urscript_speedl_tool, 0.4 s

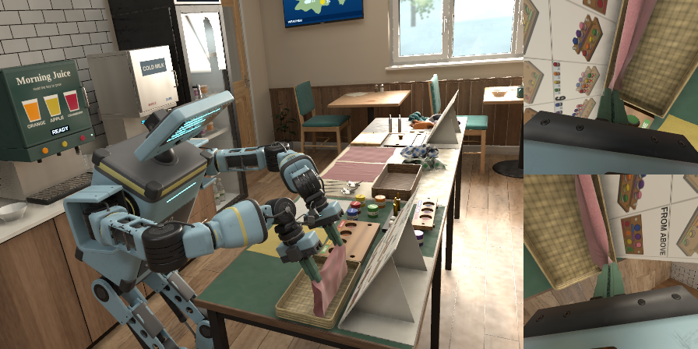R 70 645 958, 37 91 -20, 81 -42 -41, 2. L 162 645 1136, 37 91 -19, -80 42 42, 2. Base. Camera 769, -4 33 94, 99 12 0

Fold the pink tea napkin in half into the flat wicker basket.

speedl(in_tool([0.002, -0.066, 0.020, 0.00, 0.00, 0.00]), a=5) # right
rq_move(254) # right
speedl(in_tool([0.000, 0.066, 0.021, 0.00, 0.00, 0.00]), a=5) # left
rq_move(255) # left
set_base([0.000, 0.000, 0.000])
